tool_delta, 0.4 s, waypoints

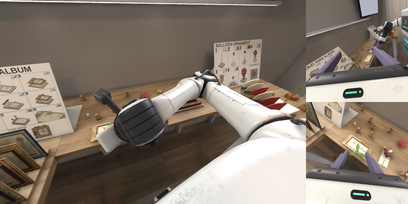R -141 334 217, -47 77 43, 67 -1 74, 69. L -426 137 30, 59 7 81, 78 21 -59, 128. Base. Head -29 42. Camera 416, 0 67 74, 100 0 0

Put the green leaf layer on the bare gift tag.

R491483512501500499497 L500500500 B500500500 E500499
